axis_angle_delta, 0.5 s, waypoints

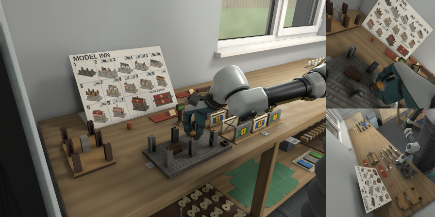R 277 -436 45, 1 -2 -100, 49 -87 2, 16, tips 15 31 124, 23 62 126, 6 61 125, -10 42 57, -22 41 52. Base. Camera 415 161 400, -6 -91 -40, -100 8 -2

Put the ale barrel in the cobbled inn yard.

position: -0.1 0.0 -0.8; rotation: -0.65 -0.76 0.01 2.5; gripper: 0.1; thumb: 0.2 0.8 -0.2; index: -0.1 -0.7 -0.2; middle: 0.0 -0.1 -0.1; ring: 0.0 0.0 0.0; little: 0.1 0.0 0.1
base: 0.0 0.0 0.0
